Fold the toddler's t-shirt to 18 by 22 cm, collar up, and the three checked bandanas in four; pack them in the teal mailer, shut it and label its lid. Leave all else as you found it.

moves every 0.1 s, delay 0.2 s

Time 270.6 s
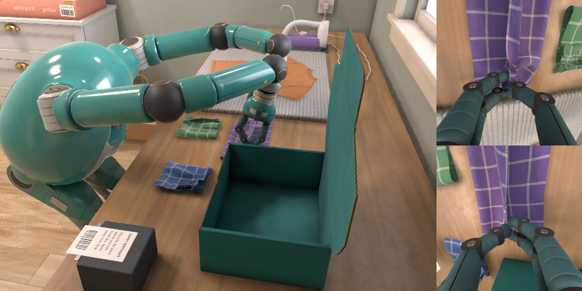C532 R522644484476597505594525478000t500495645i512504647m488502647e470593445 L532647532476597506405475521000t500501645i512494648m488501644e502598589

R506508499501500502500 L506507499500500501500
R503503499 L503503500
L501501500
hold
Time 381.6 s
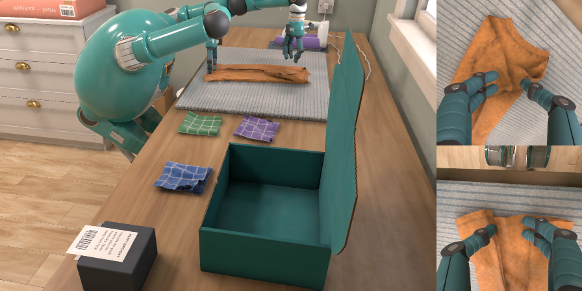C532 R490645640499599484510516598039t500471645i512528646m488528646e497583575 L574629627500600500538500408034t500526645i512475647m488475647e521587677

hold
Rm500501500
Ri500501501m500502500
R499501500t500501500i500499500m500499500 L500500500500499500500t500501500i500499500m500499500
R499499500500499500500t500504499i500497499m500497499 L500500501500497500500
R500495500501498500500t500509498i500494499m500493499 L500500501500495500500
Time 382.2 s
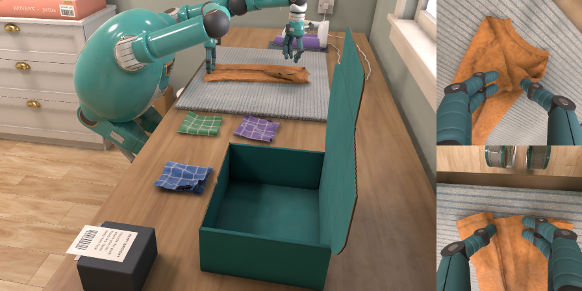C532 R489645640499599484510516598039t500471645i512528647m488527646e497582575 L574629627500600500538500408034t500526645i512475647m488475647e521587677

R501491499502496500500t500511497i500492498m500491498 L501500502500492500500
R502488499502495500500t500498501i500501501m500501501 L501500502500489501500
R504486498503495500500 L501500502500486501500
R506485498503494500500t500493502 L500500502500485500500
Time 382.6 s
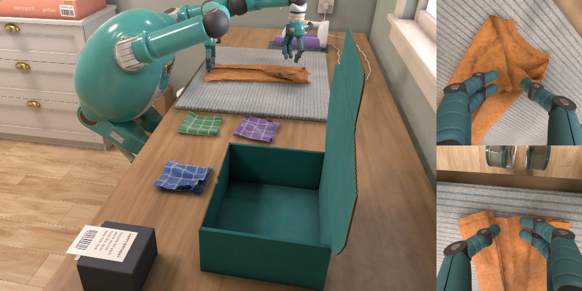C532 R489642640499599486506514599023t500480643i512522645m488520645e496582573 L574629628500600500547500412035t500527645i512474647m488474647e521587678

R504490498502495500500m500503500 L500500502500489500500
hold
hold
R500500500 L500500500
